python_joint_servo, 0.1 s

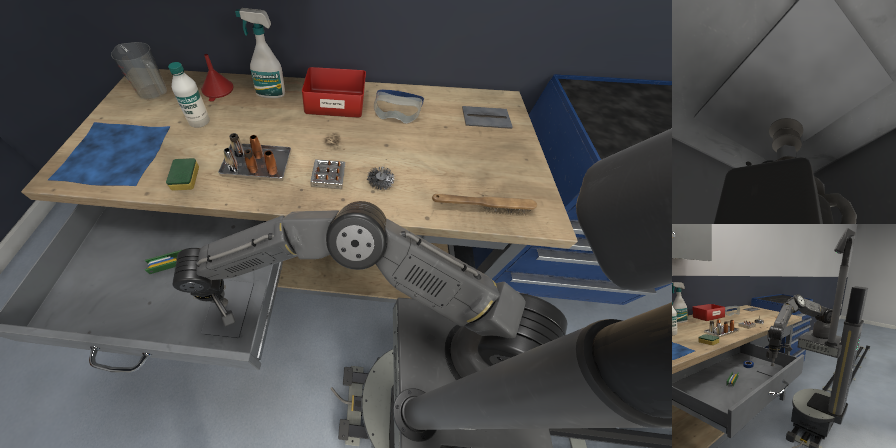R joints -63 68 41 60 -43 65 45, 144 621 43, 1 1 -100, 84 -54 1, 40. Torso joints 422. Base. Camera -101 308 810, 56 5 -83, 9 -100 0
arm.servo_j([-1.097, 1.186, 0.716, 1.050, -0.752, 1.130, 0.781])
arm.gripper.move(0.040)
torso.move(0.422)
base.move(0.000, 0.000, 0.000)

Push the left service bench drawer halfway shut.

arm.servo_j([-1.091, 1.065, 0.716, 1.137, -0.773, 1.116, 0.827])
